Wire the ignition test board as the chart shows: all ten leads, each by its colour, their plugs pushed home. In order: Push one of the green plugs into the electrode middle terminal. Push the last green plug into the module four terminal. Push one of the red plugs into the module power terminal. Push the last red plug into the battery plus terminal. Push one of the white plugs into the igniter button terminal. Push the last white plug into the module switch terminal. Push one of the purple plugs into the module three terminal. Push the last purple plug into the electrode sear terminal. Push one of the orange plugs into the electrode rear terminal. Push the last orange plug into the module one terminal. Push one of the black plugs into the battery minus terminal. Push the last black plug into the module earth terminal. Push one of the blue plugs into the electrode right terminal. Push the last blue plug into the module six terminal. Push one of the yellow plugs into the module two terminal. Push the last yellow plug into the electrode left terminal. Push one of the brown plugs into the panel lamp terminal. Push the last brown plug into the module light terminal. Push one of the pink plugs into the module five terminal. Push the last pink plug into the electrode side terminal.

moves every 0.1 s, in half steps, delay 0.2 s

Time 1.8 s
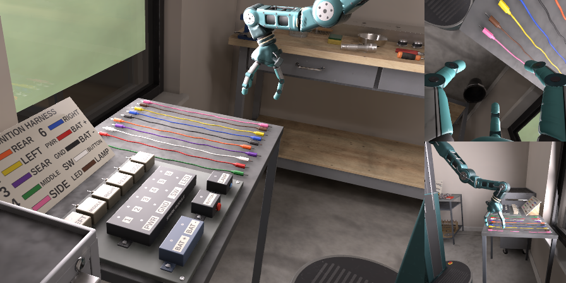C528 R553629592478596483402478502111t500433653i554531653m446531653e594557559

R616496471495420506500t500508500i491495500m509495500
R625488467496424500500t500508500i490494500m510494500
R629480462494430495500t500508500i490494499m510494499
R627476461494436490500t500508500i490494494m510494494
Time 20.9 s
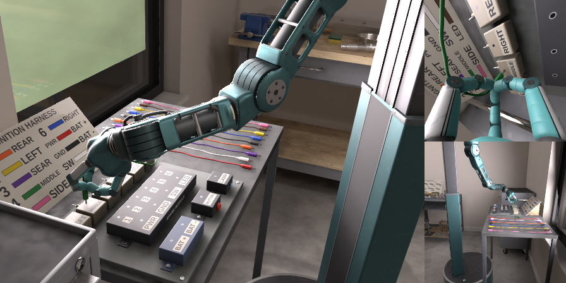C528 R442632439445582513521529407001t500490637i505503636m491505637e530574452

R502510501m513492489
Rt500511492i488493490m514492488
Rt500512490i487492488m516491486
Rt500513490
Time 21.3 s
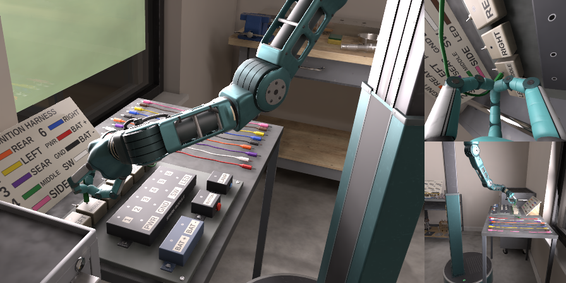C528 R442633439445582513521529407001t500490637i505503636m491505637e530574452

hold
R500510500
R500518500
R502524501
R502530501
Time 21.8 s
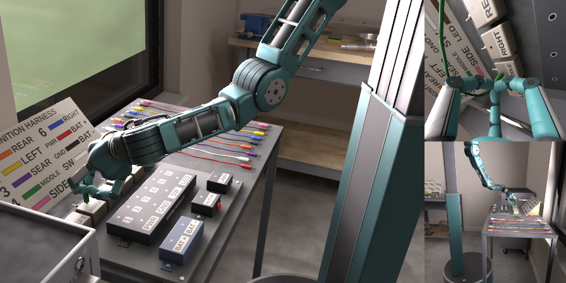C528 R442634438444582513521529407001t500490637i505503635m491505637e529573451

R499528502
R499530502
hold
hold
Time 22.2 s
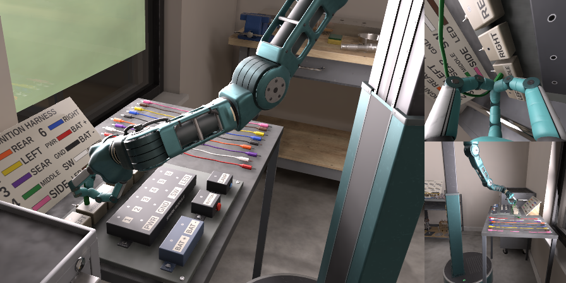C528 R442635438443581513520529406001t500490637i505503635m491505637e528572450

R499512502501500498500t500513491
R502498501500500500500t500509494i491495493m512493490
R504488500t500501497i501501498m503498496
R512476497499500502500t500496499i508504501m497502499
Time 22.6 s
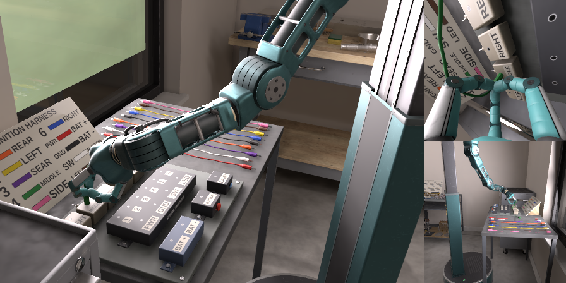C528 R442635438443581513520529407001t500490637i505503635m491505637e530574451

R530460497496502503500t500495500i509505502m495503500
R546452496493504505500t500495501
R550448502485512513500i503502501m498501501
R548448510476520522500t500499500
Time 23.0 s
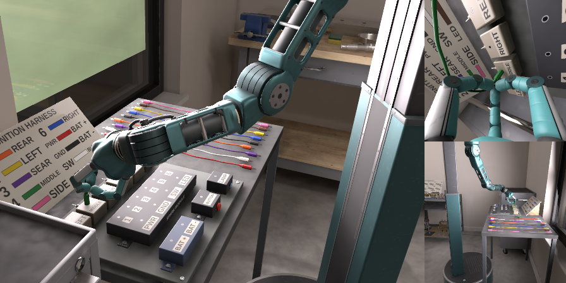C528 R446629438442581512519528406010t500486636i511507636m488507636e536578454

R547454527458534536500
R545458540444548551500
R538464550436558560500
R532472553435562562500
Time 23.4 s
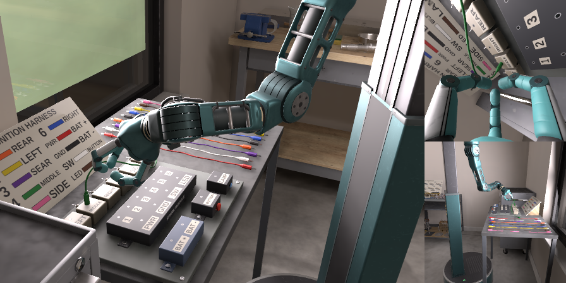C528 R456619441429570506498507400014t500484636i513508636m487507637e549585463

R523480553435564562500
R517486553435568562500
R512490553437570563500
R512492554437572561500
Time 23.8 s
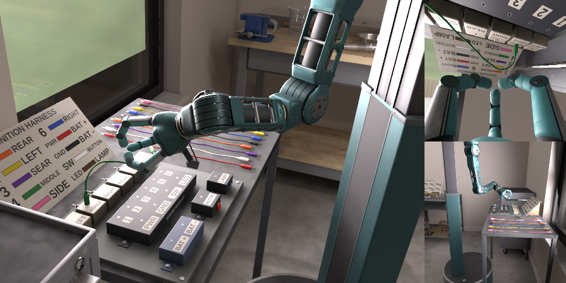C528 R462612452409539516465453419014t500484636i513508636m487507637e559588471

R509492555438572559500
R507492554438574559500
R505494554441576558500
R503496555442578556500
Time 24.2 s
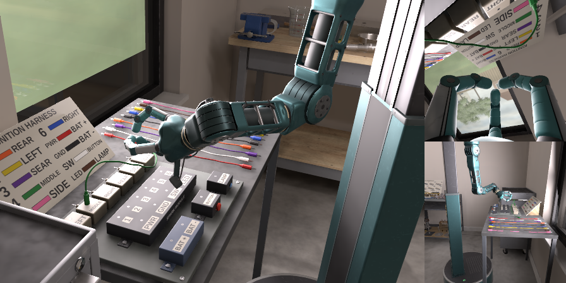C528 R464610464415516550466411470014t500484636i513508636m487507637e558588471

R502498556441578554500
R502498556441580554500
R501500558442580552500
R498502559442582552500
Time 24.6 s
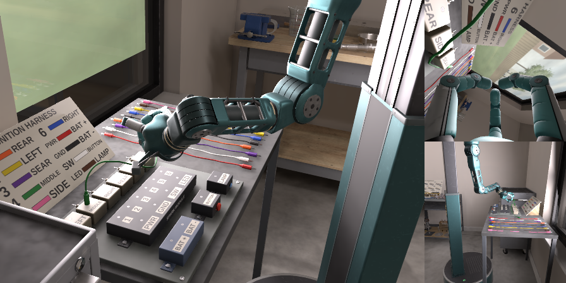C528 R465610477448517583502402521014t500484636i513508636m487507637e550586468

R499506562441582549500
R499508562441582549500
R499514562442582547500
R499520562443582546500
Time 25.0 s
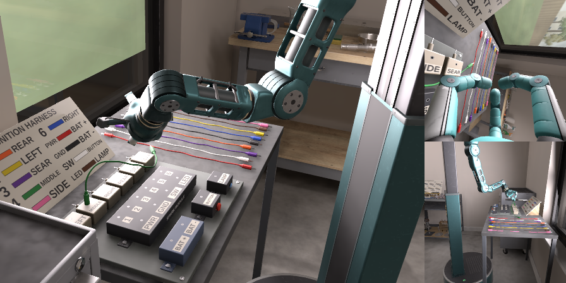C528 R466611489490544589554427542014t500484636i513508636m487507637e541584470

R500534560444578542500
R500550555450568536500
R501560538466546524500
R502562519482524514500
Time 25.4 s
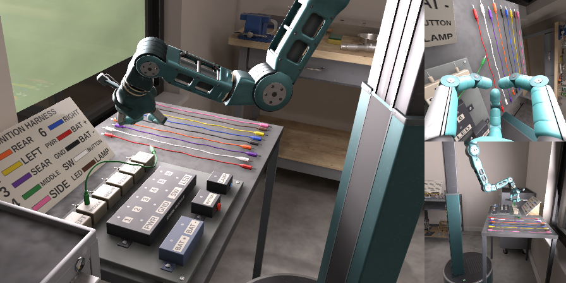C528 R466618501515577561591464522014t500484636i513508636m487507637e537583478

R502548505493510505500
R500530500
R500512500
R500504500
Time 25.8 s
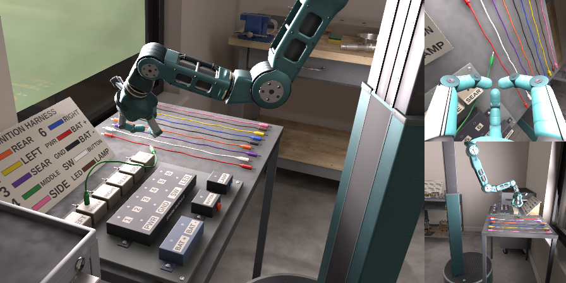C528 R467629505518586548596474510014t500484636i513508636m487507637e538583480

hold
hold
R503510508502492501500
R506522516502486501500
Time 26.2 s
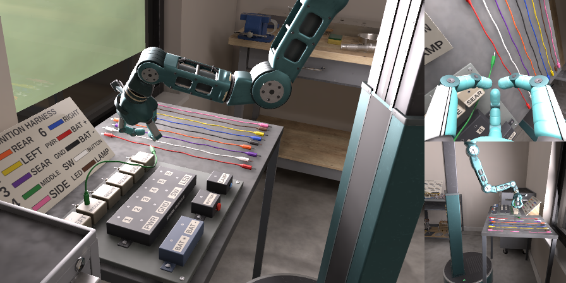C528 R466630505518586548596474510014t500484636i513508636m487507637e539583480

R510536525500480500500
R511546528500478500500
R510558529500476500500
R509564527500476500500
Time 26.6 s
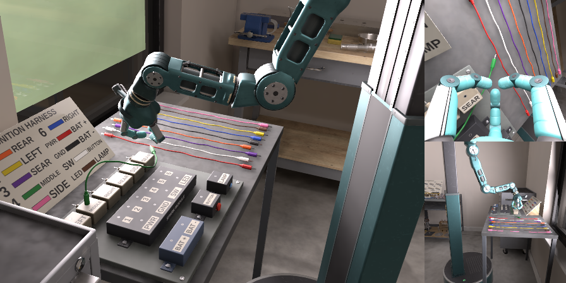C528 R468635508513586550595474520014t500484636i513508636m487507637e544585481

R504556524500484500500
R499542521
R494528517
R496520513
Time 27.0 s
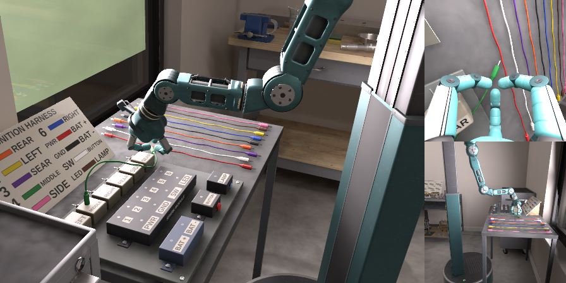C528 R469647514506585552591474532014t500484636i513508636m487507637e546586483

R497514510
R498508508
hold
R499502502m499501500
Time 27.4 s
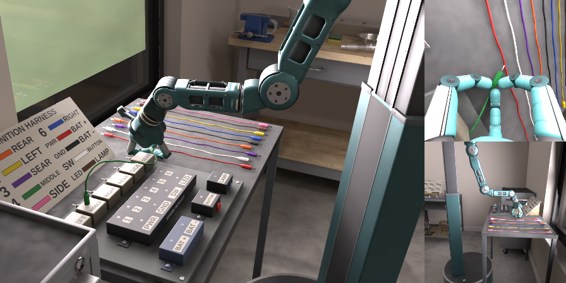C528 R468651517506585552591474532013t500484636i513508636m488507636e545585484

hold
Ri500500501m498501501
hold
hold
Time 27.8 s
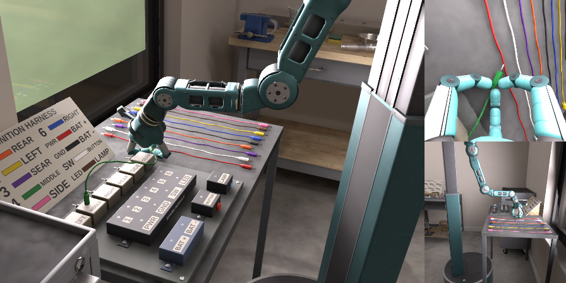C528 R468651517506585552591474532013t500484636i513508636m488507635e544585484

Rm498501502
hold
R498502508
R496502513
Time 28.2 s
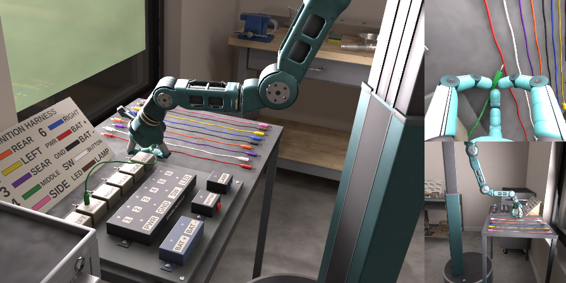C528 R467651517506585552591474532013t500484636i513507636m487507636e544585484

R497502512
hold
hold
Ri501501501
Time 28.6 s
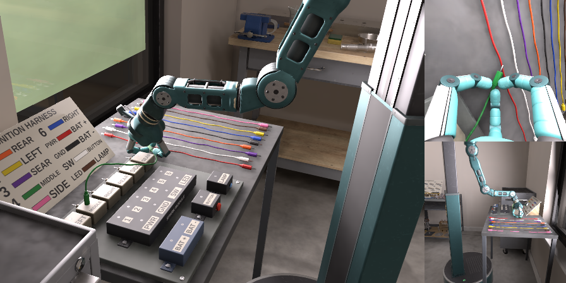C528 R467651519506585552591474532014t500484636i513507636m487508636e543585484

hold
hold
Rt500504501i497498501m503498501
Rt500505500i496497500m504498500
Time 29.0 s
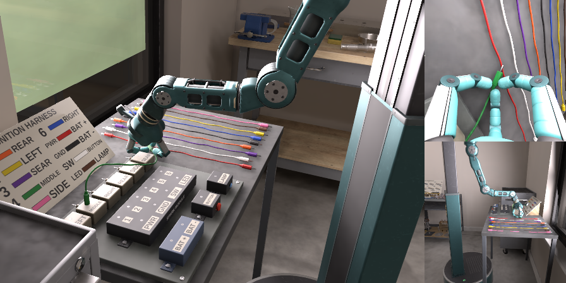C528 R467651519506585552591474532014t500484636i513508637m487508636e543585484

Rt500505500i495497500m500500501
Rt500505500i495497500m499501500
Rt500500499i495497500
Ri495497500
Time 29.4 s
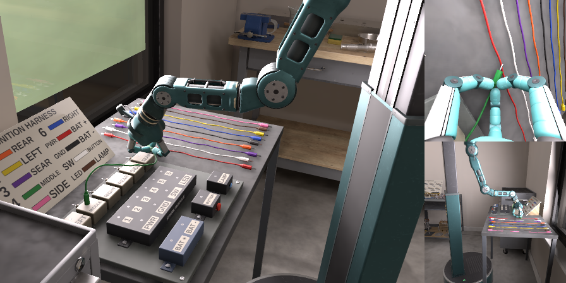C528 R467650519505585552591475532006t500490637i509505637m488507637e543585484

Rt500503498i498499498m504498498
Rt500505498i497498497m506497496
Rt500505498m506497497
Ri498499499m503498498
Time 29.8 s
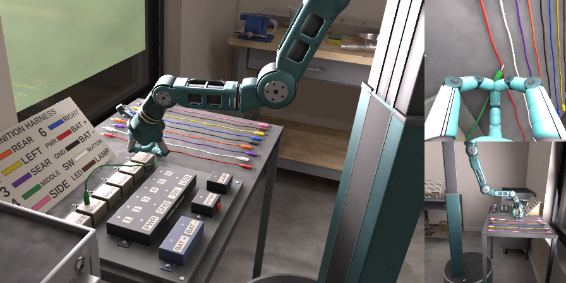C528 R467651519506585552591474532002t500491636i506503635m490506635e544585484

hold
hold
hold
R500500500t500504498i497498498m503498498
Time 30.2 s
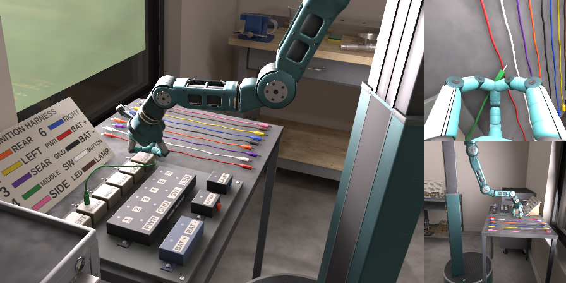C528 R467651519506585552591474532001t500491636i506503635m491505635e544585484

R500492500m504498498
R500480500m503498498
R500466500m504498498
R500456500i498499498m503499498
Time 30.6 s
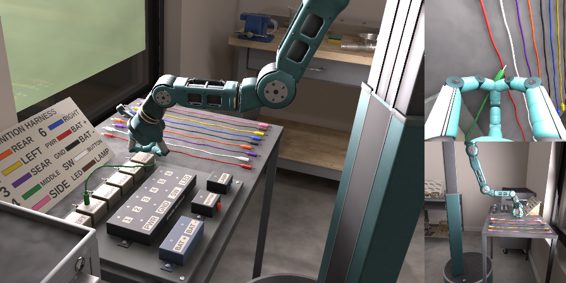C528 R467649519506586551591474532001t500491636i506503635m491505635e544585484

R500452500i497498498m503498498
R500458500t500502501i498499501m502499501
R500474500500500500500t500504501i497498501m503498501
R500490500i498499501
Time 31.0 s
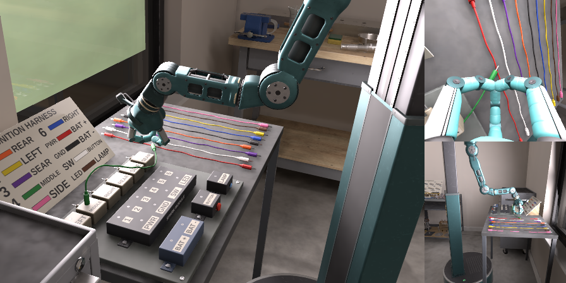C528 R467640519506586551591474532000t500492636i506503636m491505636e545585484

Rt500502499i499500500
Rt500505496i494497496m506497496
R501494498m505497496
R502484496t500500497i499499497m501499497
R505474485t500495498i504503498m497502498
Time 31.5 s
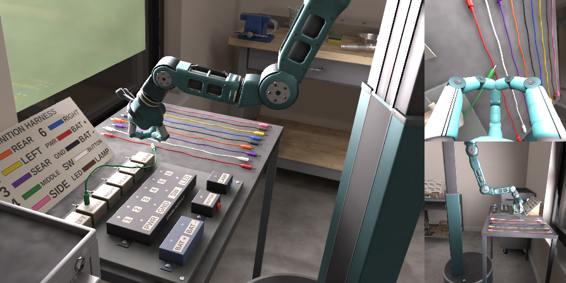C528 R467638519506586551591474532000t500493638i506504638m492505637e545585484

R511466463t500492499i508504499m494503500
R516474452t500494500i506504500
R515498456
R509516471
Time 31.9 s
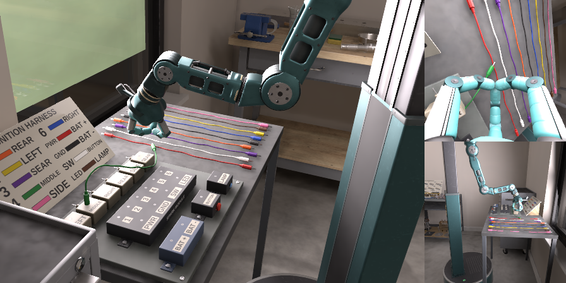C528 R469633514505586551591475533009t500486636i511506636m489506636e547586482

R504520487
R500516496
hold
hold
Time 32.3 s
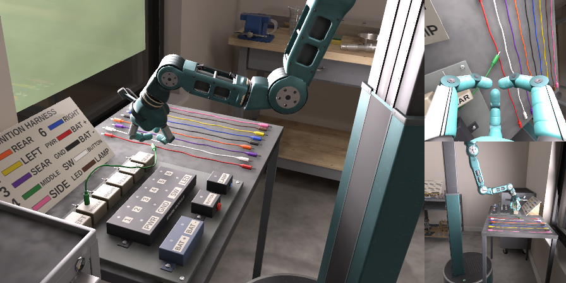C528 R470636509506586551591474532014t500485636i513508636m487508637e549587481

hold
R500506509500490500500
R498514519500482500500
R497522525503474499500
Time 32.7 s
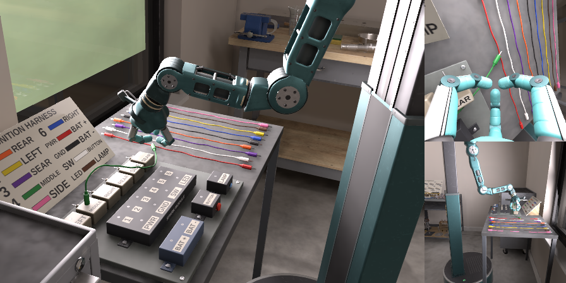C528 R470636509505586551591474533014t500485636i513508636m487508637e549587481

R497528530503470499500
R497536530503468499500
R497538530504470502500
R496538527502480501500
